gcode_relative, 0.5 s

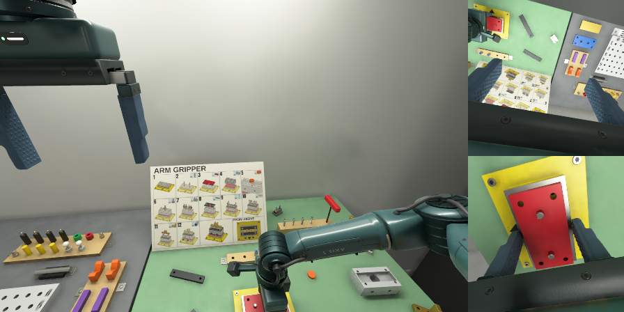R 368 -120 45, 0 0 -100, 100 0 0, 66. L 325 137 511, 0 0 -100, 0 100 0, 110. Base. Head -6 26. Camera 121 -10 600, 89 -10 -44, -11 -99 0

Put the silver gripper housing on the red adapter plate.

T1 G91 G1 X4.8 Y-50.7 Z49.3 A-0.4 B-0.1 C-0.8 S69.2
